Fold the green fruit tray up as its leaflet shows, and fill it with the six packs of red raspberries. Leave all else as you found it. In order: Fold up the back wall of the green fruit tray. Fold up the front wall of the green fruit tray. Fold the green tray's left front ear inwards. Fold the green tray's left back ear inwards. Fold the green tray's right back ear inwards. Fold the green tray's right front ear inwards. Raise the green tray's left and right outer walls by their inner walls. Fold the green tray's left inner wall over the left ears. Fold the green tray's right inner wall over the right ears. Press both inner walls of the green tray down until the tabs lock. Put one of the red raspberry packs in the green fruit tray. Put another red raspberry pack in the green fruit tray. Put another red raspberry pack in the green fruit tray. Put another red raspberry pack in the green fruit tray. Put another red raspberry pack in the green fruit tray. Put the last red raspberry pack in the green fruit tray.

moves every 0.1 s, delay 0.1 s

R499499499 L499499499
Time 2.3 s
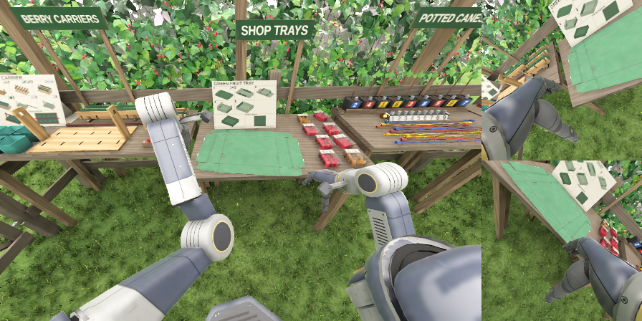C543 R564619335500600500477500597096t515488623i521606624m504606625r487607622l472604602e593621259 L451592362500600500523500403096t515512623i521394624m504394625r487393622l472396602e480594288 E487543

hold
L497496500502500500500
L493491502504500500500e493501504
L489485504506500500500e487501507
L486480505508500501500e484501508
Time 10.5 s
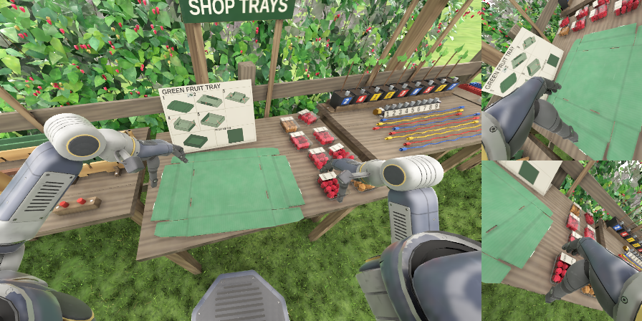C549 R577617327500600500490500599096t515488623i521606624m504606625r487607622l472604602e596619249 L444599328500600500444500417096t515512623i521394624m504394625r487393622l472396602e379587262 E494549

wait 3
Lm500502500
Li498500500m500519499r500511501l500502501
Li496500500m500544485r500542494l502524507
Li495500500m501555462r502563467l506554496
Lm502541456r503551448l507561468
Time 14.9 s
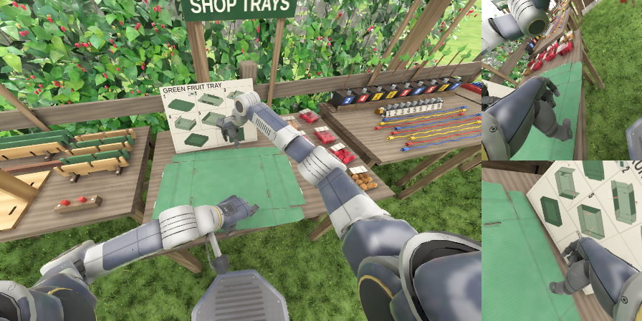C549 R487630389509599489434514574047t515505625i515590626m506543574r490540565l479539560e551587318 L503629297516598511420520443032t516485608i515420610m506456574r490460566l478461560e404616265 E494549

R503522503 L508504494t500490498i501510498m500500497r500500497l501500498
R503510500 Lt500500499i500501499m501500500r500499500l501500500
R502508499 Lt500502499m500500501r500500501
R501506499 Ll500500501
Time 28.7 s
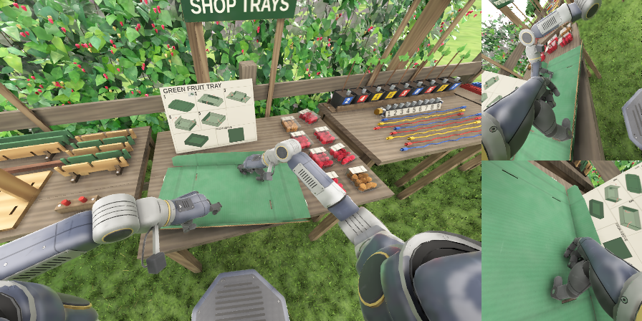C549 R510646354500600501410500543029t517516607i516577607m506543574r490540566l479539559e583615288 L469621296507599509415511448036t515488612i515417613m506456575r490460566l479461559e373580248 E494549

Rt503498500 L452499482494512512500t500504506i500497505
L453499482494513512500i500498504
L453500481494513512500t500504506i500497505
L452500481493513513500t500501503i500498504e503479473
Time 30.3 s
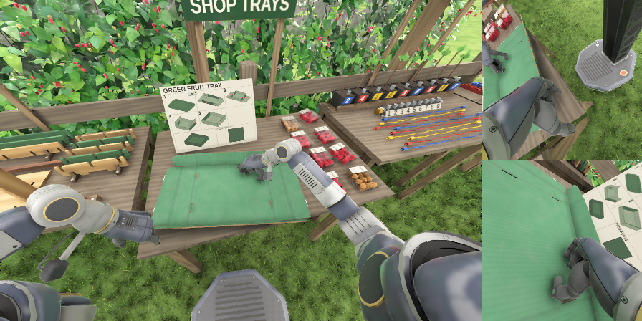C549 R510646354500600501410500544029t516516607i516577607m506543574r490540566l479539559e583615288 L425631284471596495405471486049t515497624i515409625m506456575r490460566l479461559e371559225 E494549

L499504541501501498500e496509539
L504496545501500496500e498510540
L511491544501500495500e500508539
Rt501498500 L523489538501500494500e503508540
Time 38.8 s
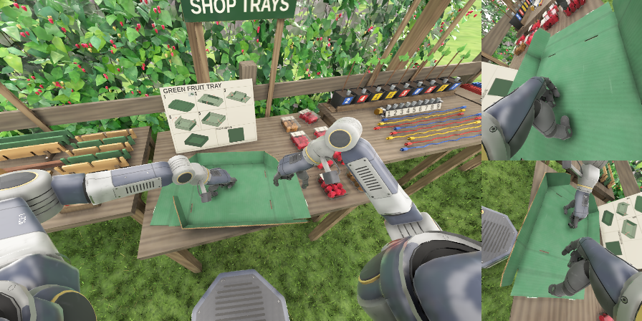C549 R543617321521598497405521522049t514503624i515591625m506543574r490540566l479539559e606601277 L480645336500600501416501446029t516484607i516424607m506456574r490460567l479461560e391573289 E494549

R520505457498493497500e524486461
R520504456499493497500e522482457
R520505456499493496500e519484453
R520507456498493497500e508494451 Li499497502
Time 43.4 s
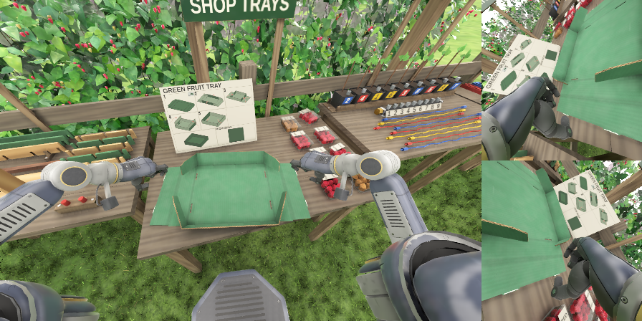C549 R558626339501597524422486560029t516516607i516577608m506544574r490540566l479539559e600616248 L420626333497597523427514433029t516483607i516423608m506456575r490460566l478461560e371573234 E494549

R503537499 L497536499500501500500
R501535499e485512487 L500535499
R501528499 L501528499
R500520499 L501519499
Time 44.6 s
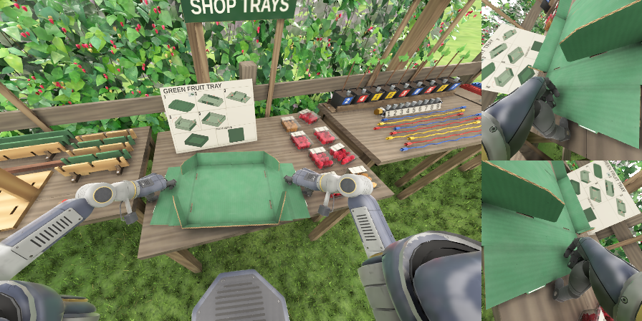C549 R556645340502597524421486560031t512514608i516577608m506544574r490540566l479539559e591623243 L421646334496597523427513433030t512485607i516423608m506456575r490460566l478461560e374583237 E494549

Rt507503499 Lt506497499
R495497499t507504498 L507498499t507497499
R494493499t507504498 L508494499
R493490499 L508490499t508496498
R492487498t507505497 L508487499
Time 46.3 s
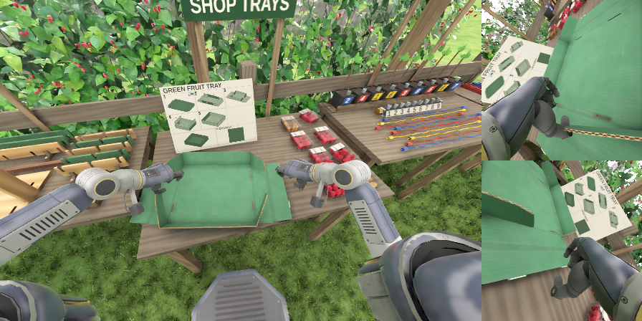C549 R546631339501597524421486560028t516517607i516577608m506544574r490540566l479539559e595620251 L432631334497597523427514433029t516483607i516423608m506456575r490460566l478461560e371574241 E494549

R518505500 L483504498
R518505500 L483505498e500502490
R517504500 L483504499
R516501500500500501500t499496503i499504503e506495496 L484501499t499504503i499497503
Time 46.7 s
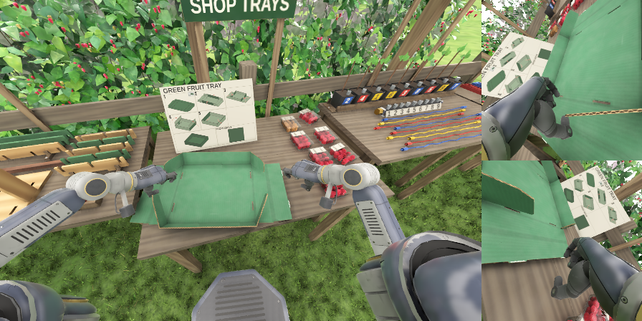C549 R554633339501597524421486560028t516517607i516577608m506544574r490540566l479539559e595620247 L424634333497597524427514433029t516483607i516423608m506456575r490460566l478461560e372575237 E494549

R511497501501498504500t499495504i499504504 L490496500502500496500t499504504i499496504
R505493501502495508500t499497502i499503502 L496493502504501492500
R500492501503495510500t500495508i500505508 L499492503505502490500t500505507i500495507
R500492502503495511500t500496506i500504506 L500492503504502490500t500503505
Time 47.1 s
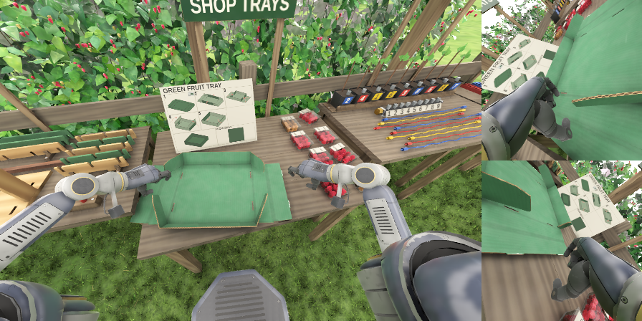C549 R556631340491596526420478556035t515513610i515581611m506544574r490540566l479539559e597619246 L421632334505596527428523435035t515487611i515418612m506456575r490460566l478461560e373580233 E494549

R500492502502495511500t500493511i500505511 L500492503504501490500t500506510i500496511
R500492502502495510500t501496506i500503504 L499492503505501490500t500504506i500498504
R500493502503495510500t500493506i500505506 L499492502505501490500t500508507i500495506
R500493501503494511500t500497503 L500493502505502491500t500504504e508516498
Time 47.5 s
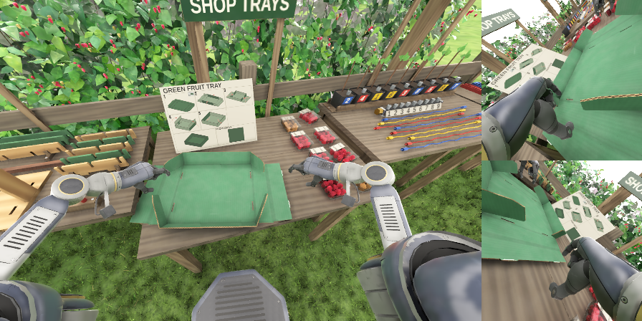C549 R555627341472592528421461548047t516505622i515589623m506544574r490540566l479539559e595620247 L422627336523591534432540439046t515495622i515412623m506456575r490460566l478461560e378592229 E494549

R500492501503494511500t500492503i500509503 L500493503504502491500t500509503i500490503
R500492502503495511500t501498501i500501501 L500492503504501490500t501501501i500499501
R500493502502495510500t500491500i500508500 L500492503505501490500t500508500i500493500
R500493502502495510500t499494500 L499493502505501490500t500507499i501494499
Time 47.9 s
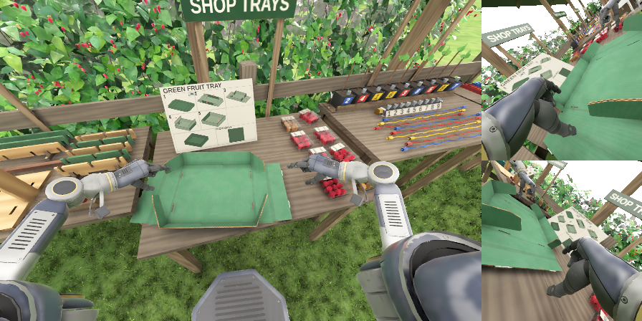C549 R554624342457585529425448540055t516499625i515594626m506544574r490540566l479539559e594621248 L422625338535585539436552443055t516501625i515405626m506456575r490460566l478461560e381598229 E494549

R500493502503495511500t499490498i500510498 L499493502504502490500t500511498i501490498
R500493502503495510500 L500493503504502491500
R500496501501497506500t500496499 L500496502503501495500t500504499
L500498500501500498500
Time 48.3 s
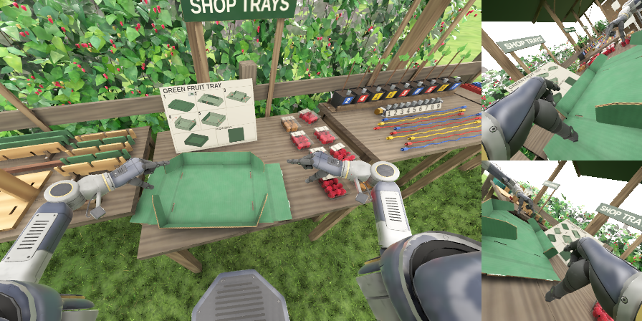C549 R554621343442577528431436533070t515489623i515605624m506544574r490540566l479539559e593621251 L422622340547577543443564448071t515512623i516395624m506456575r490460566l478461560e385604230 E494549

hold
hold
L502479498499501501500e490486501
L505462497498502503500e482474503
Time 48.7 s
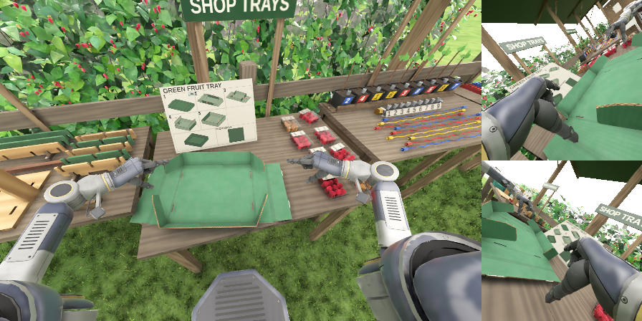C549 R554621343442576528431436533072t515488623i515605624m506544574r490540566l479539559e593621252 L422620340548576543444564448072t515512623i516394624m506456575r490460566l478461560e386605230 E494549

L514471494496504507500e481470506
L522489491494506511500e483470509
L525501489493508512500e486472512
L525507489493508512500
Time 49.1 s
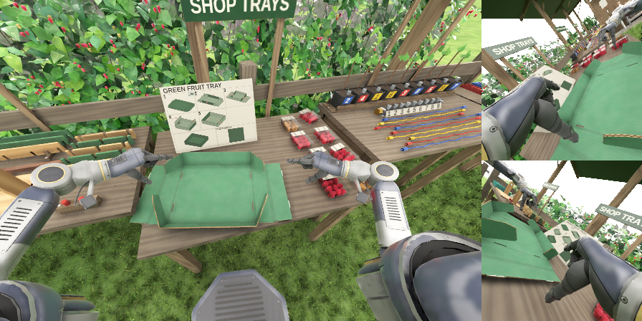C549 R554621343442577528431436533072t515488623i515605624m506544574r490540566l479539559e593621252 L430611336539586532430550449072t515512623i516394624m506456575r490460566l478461560e376590234 E494549

L525509490493508513500
L526509489493509513500
L526510489492509512500e493471527
L525510489492508512500
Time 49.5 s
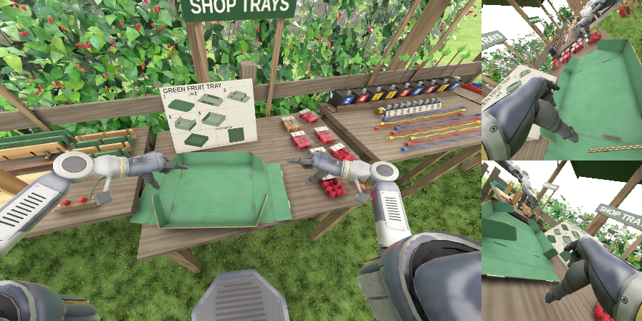C549 R554621343442577528431436533072t515488623i515605624m506544574r490540566l479539559e593621252 L440615332526595519417532454072t515512623i516394624m506456575r490460566l478461560e373581240 E494549

L526509489493508513500
L526510489493508513500
L525510490493508512500
L524509490493507511500e509476537
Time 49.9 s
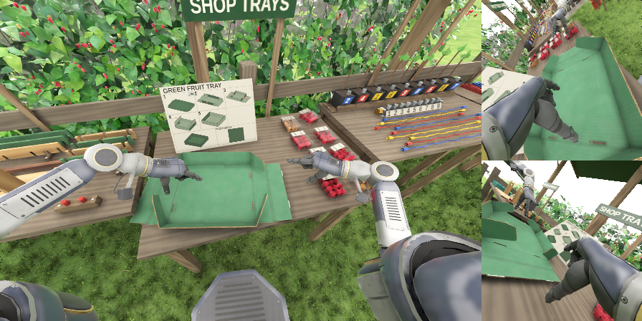C549 R554621343442577528431436533072t515488623i515605624m506544574r490540566l479539559e593621252 L450620327509599506408510462072t515512623i516394624m506456575r490460566l478461560e372569254 E494549

L515505493496505507500
hold
L499500499500500500500
hold
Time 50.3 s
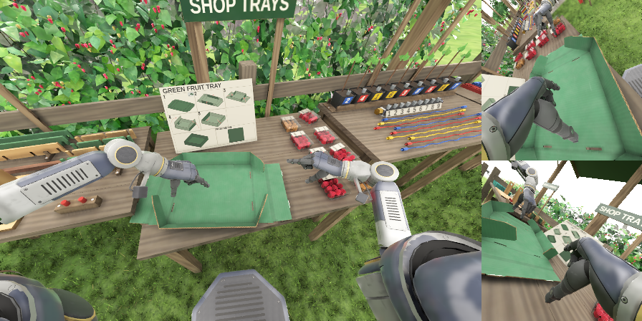C549 R554621343442577528431436533072t515488623i515605624m506544574r490540566l479539559e593621252 L455623324500600500405500467072t515512623i516394624m506456575r490460566l478461560e375562264 E494549

R500499499 L500500499
Lt517492502i501493497m500500505r500500502
Lt547461497i504483492m499489531r499500517l500500504
L500499499t559431480i508470481m497446550r496473548l497492529
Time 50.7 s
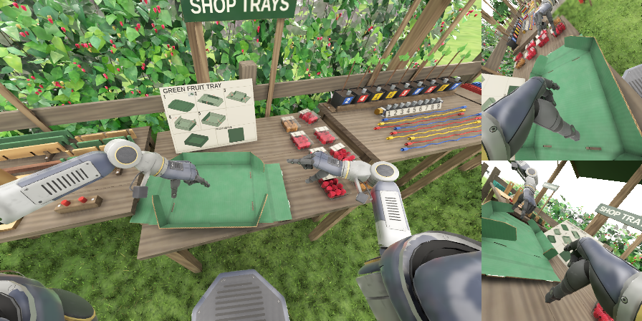C549 R554621343442577528431436533072t515488623i515605624m506544574r490540566l479539559e593621252 L455623324500600500405500467069t525508624i516391622m506457578r490460567l478461560e375562264 E494549

Lt537412460i509473481m498402528r493422546l487457544
Lt496419454m500404494r493402515l480425525
Lt478448469r496424484l482430499
Lt482477486i501497497l494461485
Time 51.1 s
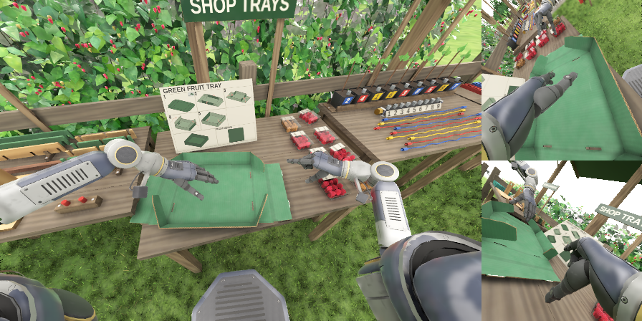C549 R554621343442577528431436533072t515488623i515605624m506544574r490540566l479539559e593621252 L455623324500600500405500467032t566403578i526361602m504352607r483366608l460393599e375562264 E494549

Lt490493496i501497496m500495495r500489490l500485488
R500499499500500499500t500505501i500496501 L500501499r500496496l502493493
R501499500499502494500 L500509499i501497496l501495495
R502499501498505488500t500508501i500492501e512492498 L500517499i500497496
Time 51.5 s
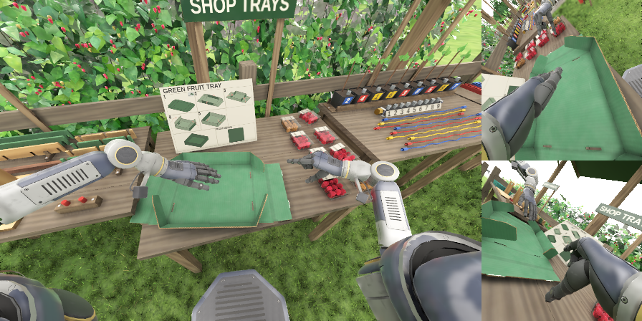C549 R554621343445579528429439534066t515492624i515602625m506544574r490540566l479539559e594621252 L455624324500600500406500467028t555396574i526360601m505347602r482356598l460378586e375563264 E494549

R503499501497506485500t500507501i500493501 L500519499
R504499501497506485500t500506501i500494501 L500520499
R503499502497506485500t500520502i501481502m500500498r500500498l500500498 L500520499e502507503
R503500502497506485500t500505499i500494498m499500500r500501500l501500500 L500520499l500500499e502509502
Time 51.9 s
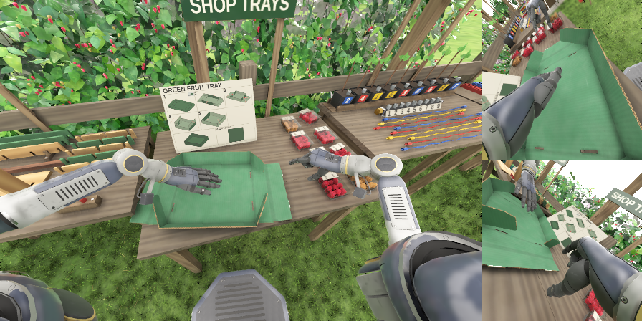C549 R556621344464589528421455543055t515499625i515594626m506544574r490540566l479539559e599617251 L455632324500600500405500467028t556396574i526359601m504347602r482355598l460377585e375567265 E494549

R502500501497506485500t500505495i500493490m500500501r500500501l500500501 L500520499e502512501
R502500501497506486500t500502487i500495482m500500501r500500501l500500501 L500520499l500500499e502511501
R503500502497506486500t500509483i501493484 L499520499l500500501
R503500502497506486500t500506489i500498493 L499519499l500500501
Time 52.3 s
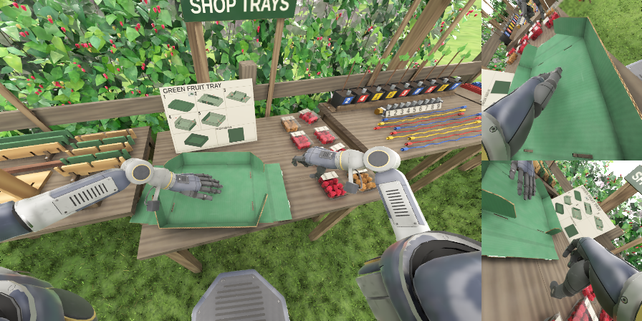C549 R558622345488596525418476552036t516510617i515579613m506543574r490540566l478539560e604612253 L455641324500600500406500467028t556396574i526359601m504347602r482355598l460377584e376572265 E494549

R501499500499504491500t500505492i500499497 L500515499
R500499499t500504499i501496499m500500499r500500499 L500511499
R500499499500500500500t500501498i500499499m500500499r500500499 L500509499
Rm500500501r500500501 L500508499
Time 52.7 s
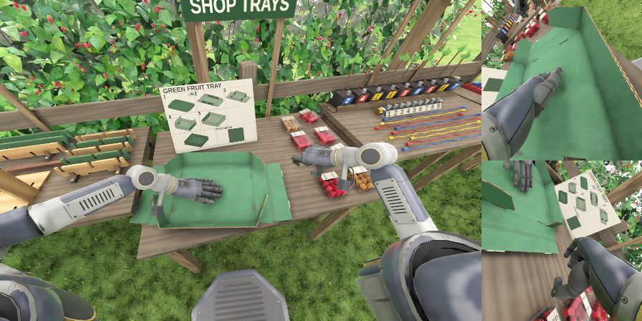C549 R560622346500597524419486556027t516517608i516576608m506544574r490540566l478539559e607608256 L455648324501600501406501467029t556396574i526359600m505346601r482355598l460377586e377577265 E494549

R500500499m500500501r500500501 L500506499
L502504499i501498497
L511503500499499502500i501498497e504494514
L521503501499498502500m500503504e508492523
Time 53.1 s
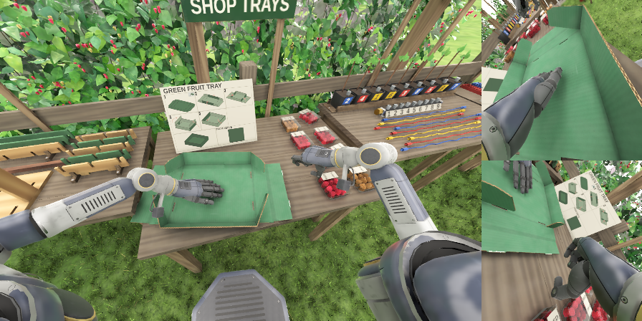C549 R560622346500597524418486556029t516516607i516577608m506544575r490540566l478539560e608608257 L457649325502600501406503466030t556396574i526358599m504345599r482355598l460377586e378578266 E494549

L525502502499497503500i501498496
L525502501499497503500i501498496m500504505
L525502501499497503500i502498496
L526502501498497503500i502498495
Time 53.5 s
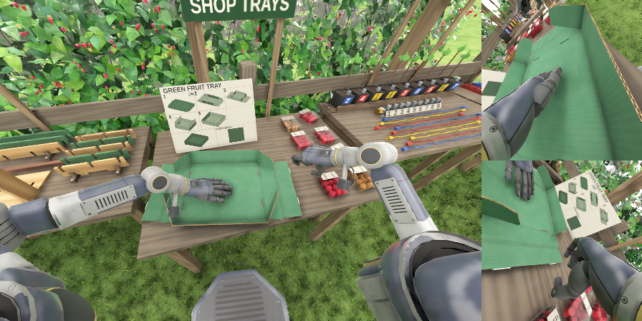C549 R560622346500597524418486556029t516516607i516577608m506544575r490540566l478539560e607608257 L466649326502600502407503462030t556396574i526357598m504345600r482355598l460377586e380576272 E494549

L526503501498497502500e516494527
L523501501499498502500i501497494m501505505e515493524
L514493500499499503500i499500500m501505506e510493516
L505482499m501506506e504487509
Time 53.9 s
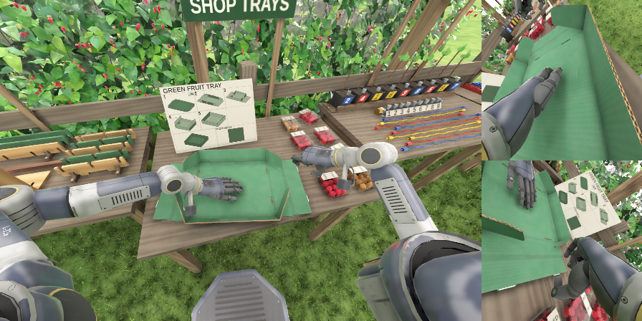C549 R559622346500597524418486556029t516516607i516577608m506544575r490540566l478539560e607608256 L477648327502600501409502458030t556396574i528354593m504347602r482355598l460377586e386574282 E494549

L501467499i499501503e499480504
L500454499i499501503m500499499e496472501
L500449498i500501502m500496496e497471500
L500452498e498475499
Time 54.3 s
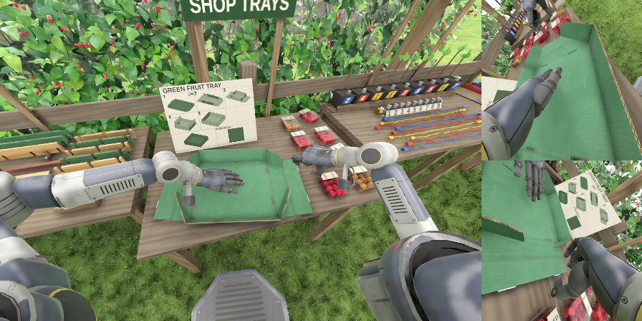C549 R560622346500597524418486556029t516516607i516577608m506544575r490540566l478539560e607608256 L477629327500600500409500459029t556396574i527356596m504348604r482355598l460377586e385563282 E494549

L500471499i500499499
L500491499i500498497
hold
Li500499498
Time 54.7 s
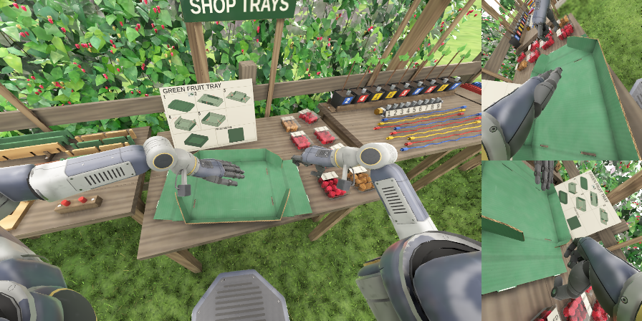C549 R559622346500597524418486556029t516516607i516577608m506544575r490540566l478539560e607608256 L477622326500600500409500459029t556396574i527356597m504347602r482355598l460377586e384560282 E494549

Li500501500
Li500501501
L499500500
hold
hold
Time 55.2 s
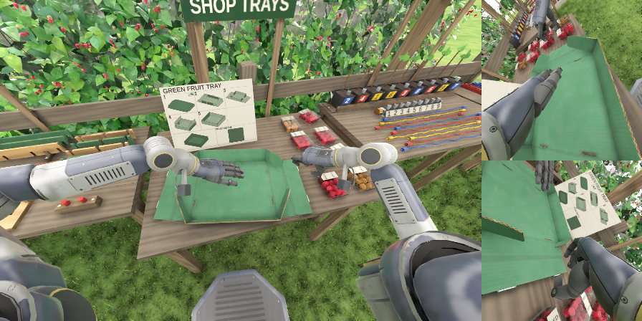C549 R559622346500597524418486556029t516516607i516577608m506544575r490540566l478539560e607608256 L477623327500600500409500459029t556396574i527357597m504347602r482355598l460377586e384560282 E494549

hold
Lt503502501i499501502m500501501
Lt519519512i496509510m499518514r500509508l500501500
Lt521547530i492523520m499571521r502545523l502522515
Lt500575544i491527520m501601489r505589506l511562513
Lt456589539i493528516m502583460r507591462l517579483
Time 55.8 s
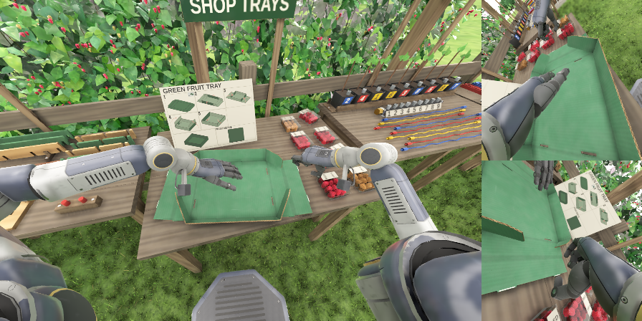C549 R559622346500597524418486556029t516516607i516577608m506544575r490540566l478539560e607608256 L477623327500600500409500459027t576426594i521372612m503395625r483384617l462391597e384560282 E494549

Lt442571521m503538456r506556451l514556460
Lt459539505l510521465
Lt482519497m501502493r500502491l505502485
Lt491508498m500501495r500500494l502500494
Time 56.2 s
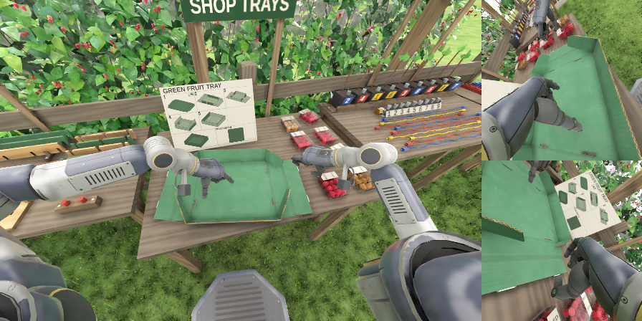C549 R559622346500597524418486556029t516516607i516577608m506544575r490540566l478539560e607608256 L477623327500600500409500459066t522506625i515394623m506456579r490460572l478461565e384560282 E494549

Lm500500496l501500496
Lr500500498l500500498
Lr500500499l500500499
Lr500499499
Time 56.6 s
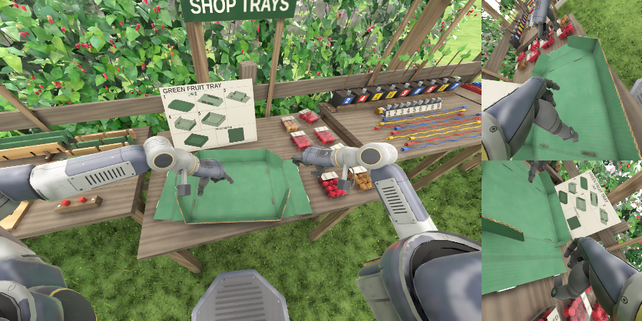C549 R559622346500597524418486556029t516516607i516577608m506544575r490540566l478539560e607608256 L477623327500600500409500459072t515512623i515394623m506456574r490460566l479461560e384560282 E494549

Lr500499499
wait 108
L497486499t500489501i500513502
L493473500501499500500t500484501i500519497
L483478503503497500500t500484497i500517495e490490485
L473489506504495500500t500487491i500514485e485495477
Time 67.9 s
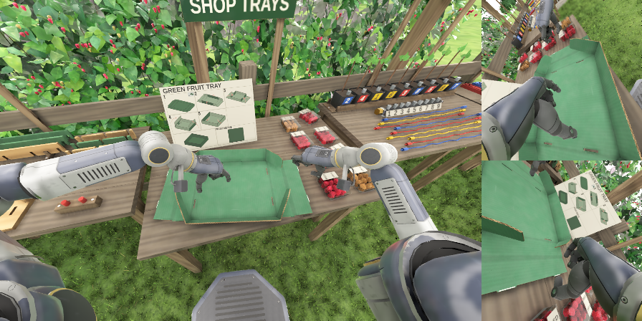C549 R559622346500597524418486556029t516516607i516577608m506544575r490540566l478539560e607608256 L475616327500600501410501457051t515500624i515411623m506456574r490460566l479461560e382557278 E494549

L468497507504494500500t500487483i500510486e484503474
L467500507504494500500i500503492e486505474
L467502507504495500500t500496492i500502497e488506475
L467502507504495500500t499499500r500500499e488506473
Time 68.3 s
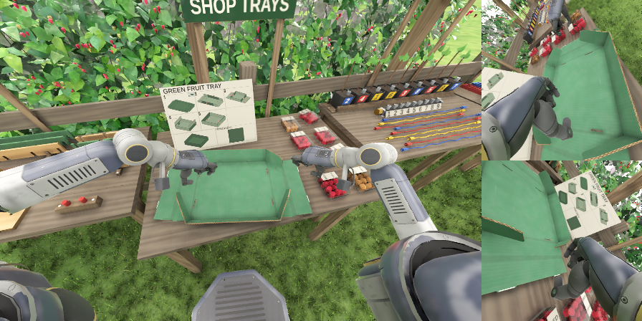C549 R560622346500597524418486556029t516516607i516577608m506544575r490540566l478539560e607608256 L462614331500600507413503450031t516485609i516422609m506456574r490460566l479461560e377558269 E494549

L467501508504494500500t500494500i501508497m500500498r500500497l500500498e490505475
L467501507504494500500t500498500i500501500m500501500r500500499l500500499e492507476
L467501507505494500500t501500498i500498500m500500501r500500501e494507477
L467502507505494500500l500500501e495508478
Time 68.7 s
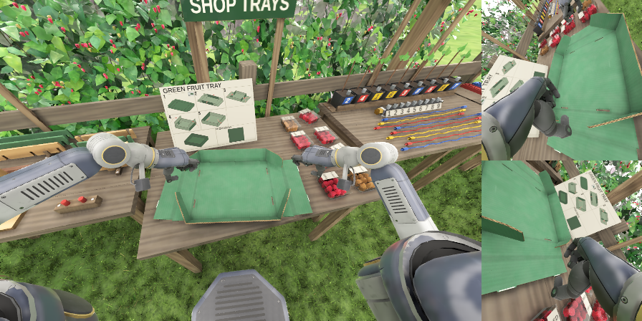C549 R560622346500597524418486556029t516516607i516577608m506544575r490540566l478539560e607608256 L446615335499599514418508443025t516481608i516425608m506457574r490460565l479461559e372561255 E494549

L467501507504494500500e496507480
L468501507504494500500t500501500e497510481
L468501508504494500500e498510483
R501502499 L469504507504495500500e499510485
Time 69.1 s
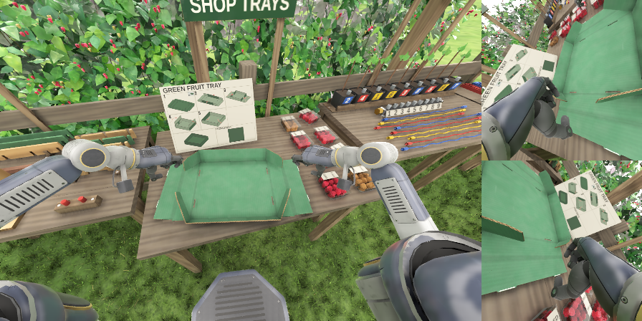C549 R560622346500597524418486556029t516516607i516577608m506544575r490540566l478539560e607607256 L431616339498598521424512436029t516483607i516422608m506456575r490460566l478461560e371565246 E494549

R503512498500502500500 L478517503503497500500e500515488
R504523498500505500500 L488531500e502520495
R504528498500504500500 L493537500e503521498
R503529499500502500500 L495538499e504522499
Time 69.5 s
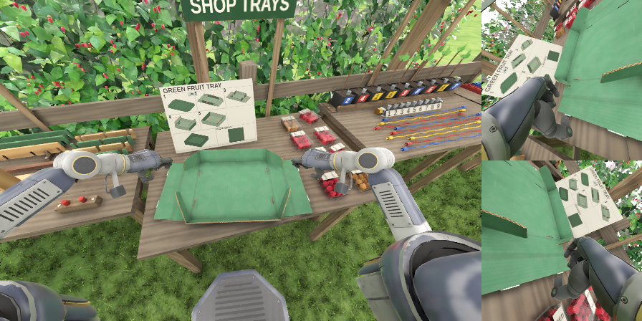C549 R561629346500597524421486560029t516516607i516577608m506544575r490540566l478539560e604612252 L422625341497597524427514434029t516484607i516422608m506456575r490460566l478461560e371573243 E494549

R502529499 L498538499e505522500
R501528499 L500536499e505521501
R500523499 L500528499e505517502
R499518499 L501520499e504512501
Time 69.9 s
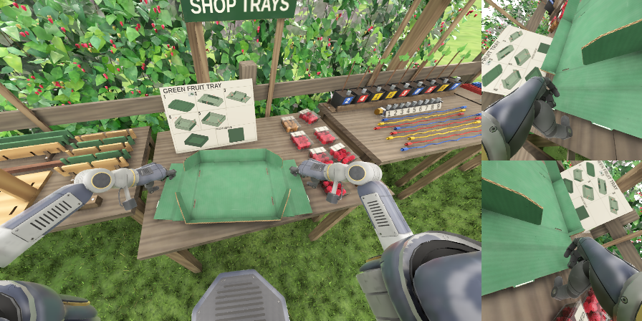C549 R561641346501597523422486560029t516516607i516577608m506544575r490540566l478539560e600616249 L422640341497597524427514434029t516484607i516422608m506456575r490460566l478461560e373581243 E494549

R497509499 L504509499e502505503
R494502499 L507502499e500500504
R491500499 L510502499
R491500500 L510501500
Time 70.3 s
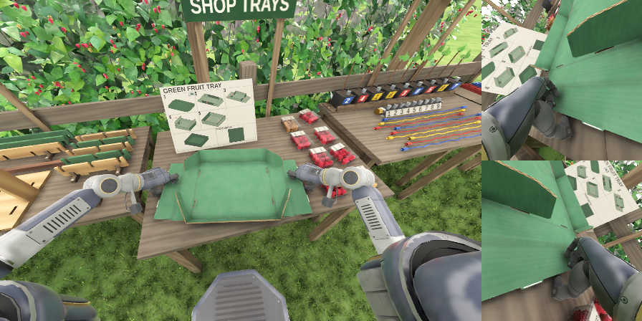C549 R560645346501597523422486560029t516516607i516577608m506544575r490540566l478539560e597618248 L423645341497597524427514434029t515483607i516422608m506456575r490460566l478461560e374583244 E494549

R494500499
Rt502501500 Lt504499500
Rt503502500
Rt504502500
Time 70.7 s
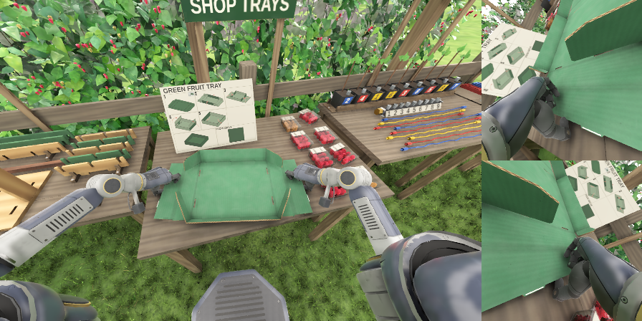C549 R558645346501597524422486560030t513515607i516577608m506544575r490540566l478539560e597619248 L424645341496597524426513434030t513485607i516422608m506456575r490460566l478461560e374583245 E494549

Rt505502499 L505501499t505498499
R496497500 L506499499t505498499
R496494499 L505495499
R497490499 L505491499
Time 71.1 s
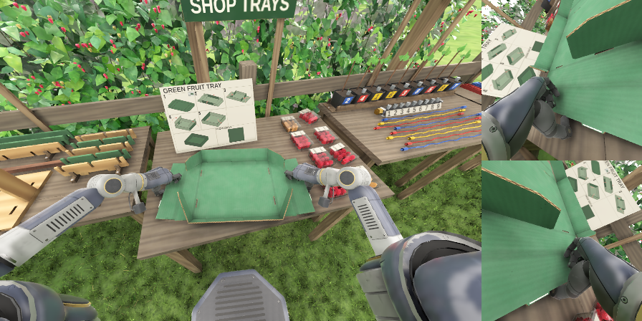C549 R557645346501597523421486560029t517517607i516577608m506544575r490540566l478539560e597619248 L425645341497597523426513434029t516483607i516422608m506456575r490460566l478461560e374583245 E494549

R497488498 L505487498
R497486498 L505485499
R496485499 L505484499
R497490499e505495504 L504489499
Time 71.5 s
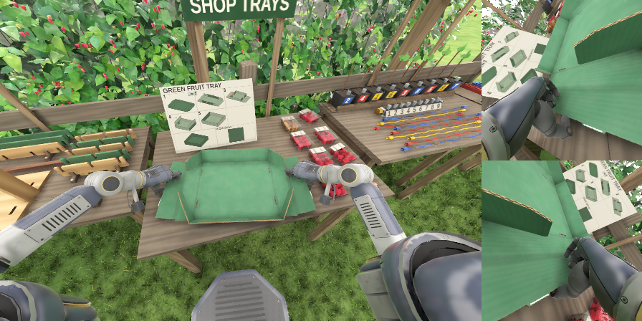C549 R556640345501597523421486560029t517517607i516577608m506544575r490540566l478539560e599617250 L426640341497597524426514434029t517483607i516422608m506456575r490460566l478461560e373580245 E494549

R498496499e503497501
Rt501500500e501499500
Lt501500500
R499498499t500500499 L503498499500500499500
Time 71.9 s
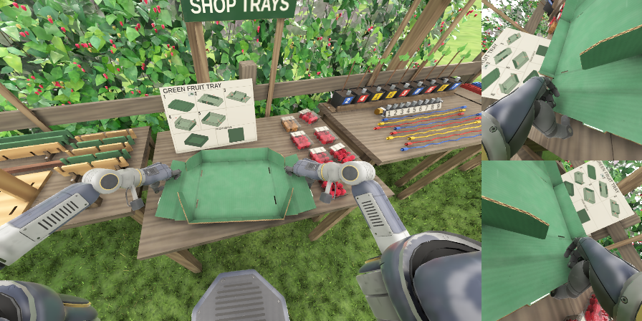C549 R556638345501597523421486560029t517516607i516577608m506544575r490540566l478539560e600616250 L426639341497597524426514434029t517483607i516422608m506456575r490460566l478461560e373579245 E494549

R497495499 L504494499501500494500
R494492499 L506489498503501488500e503514488
R491490498t501501499 L507487498504501486500e506521486
R489490498 L509487499504501486500t501499499e508524488
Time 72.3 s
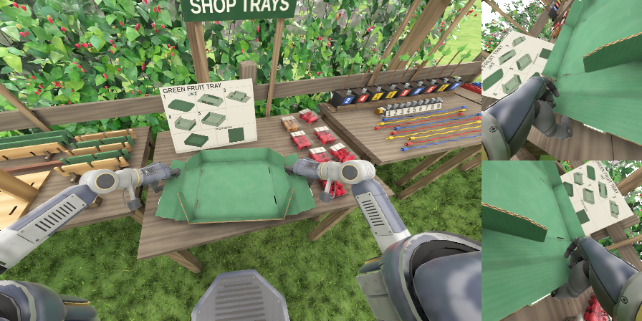C549 R555636345501597523421486560029t516516607i516577608m506544575r490540566l478539560e600615252 L428636341508596526428524435029t516484607i516422608m506456575r490460566l478461560e374585240 E494549

R488491498 L511488498504502487500
R488492499 L513488498504502488500
R487493499 L516490499
R487495498 L517494499500501497500
